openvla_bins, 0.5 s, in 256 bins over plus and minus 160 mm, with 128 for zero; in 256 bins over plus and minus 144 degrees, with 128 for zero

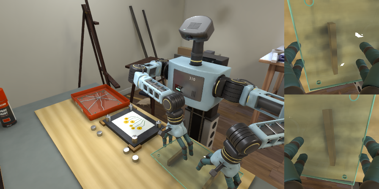R 154 236 741, 14 94 32, -58 -18 79, 103, tips 18 -57 131, 19 62 130, -19 62 130, -19 -57 131. L 261 299 615, -10 79 60, -59 -54 60, 103, tips 19 57 131, 19 -62 130, -19 -62 130, -19 57 131. Base. Camera 613, -2 -88 -47

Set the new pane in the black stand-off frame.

128 110 119 128 128 128 198 128 128 128 128 125 129 128 124 129 128 128 128 128 110 119 128 128 128 198 128 128 128 128 131 129 128 132 129 128 128 128 128 128 128
